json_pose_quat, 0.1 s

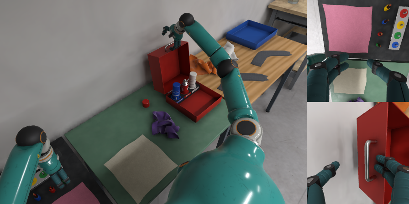R 714 -499 343, 64 -18 -75, -76 -1 -65, 79, tips 0 -50 146, 12 48 147, -12 44 146. L 448 337 237, -1 -1 -100, 100 -1 -1, 39, tips 0 29 146, 12 -28 147, -12 -28 147. Base. Camera -43 319 948, 53 -48 -70, -69 -73 -2
{"right": {"position": [0.714, -0.499, 0.343], "rotation": [0.183, -0.643, 0.679, -0.305], "gripper": 0.079, "thumb": [0.000, -0.050, 0.146], "index": [0.012, 0.048, 0.147], "middle": [-0.012, 0.044, 0.146]}, "left": {"position": [0.448, 0.337, 0.237], "rotation": [0.000, 0.709, 0.705, -0.004], "gripper": 0.039, "thumb": [0.000, 0.029, 0.146], "index": [0.012, -0.028, 0.147], "middle": [-0.012, -0.028, 0.147]}, "base": [0.000, 0.000, 0.000]}

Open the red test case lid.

{"right": {"position": [0.714, -0.501, 0.323], "rotation": [0.178, -0.642, 0.683, -0.299], "gripper": 0.113, "thumb": [0.000, -0.051, 0.145], "index": [0.012, 0.076, 0.142], "middle": [-0.012, 0.083, 0.138]}, "left": {"position": [0.449, 0.335, 0.238], "gripper": 0.040}}
